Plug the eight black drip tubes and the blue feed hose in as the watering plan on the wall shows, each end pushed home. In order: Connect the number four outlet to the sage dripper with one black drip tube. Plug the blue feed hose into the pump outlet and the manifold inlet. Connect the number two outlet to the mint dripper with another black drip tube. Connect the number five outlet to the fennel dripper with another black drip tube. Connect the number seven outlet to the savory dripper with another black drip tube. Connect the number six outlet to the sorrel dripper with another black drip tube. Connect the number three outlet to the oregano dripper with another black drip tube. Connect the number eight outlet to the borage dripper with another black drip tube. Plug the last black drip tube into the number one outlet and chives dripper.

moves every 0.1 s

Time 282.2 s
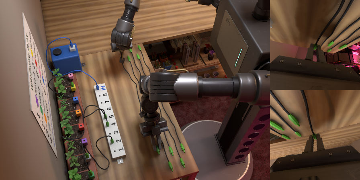C553 R471787541483581556404498474011e500687538 L520787388517581444595502531012e522683391

R482451480488506503500 L480451511509494508500
R478452479487507503500 L475451513510493509500
R476454479487507503500 L472453514510492510500
R475456478487507503500 L471456515510492510500
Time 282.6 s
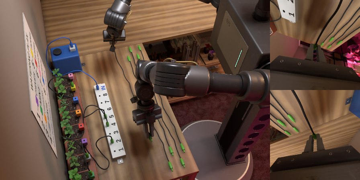C553 R464770534484588545402491482011e502672543 L512770392511589455591509540012e525664383

R473457476486507504500e506470500 L468457517511492511500
R471459475485507504500e506470496 L467460518512492512500
R468459473484507504500e505475494 L464463520513492512500
R468462473484508504500e503484493 L464469521512492512500
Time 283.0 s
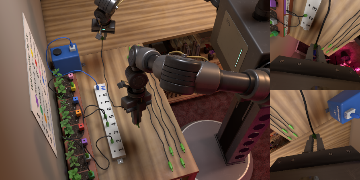C553 R452750522484595525401484497011e504661542 L497750400499596472583516553012e530653377

R467466472484508505500 L463473523512492512500
R466469472484508505500 L464478525512492513500
R467473471483508505500 L465483526513491513500
R470477471483508505500 L468489527513491512500e499502499
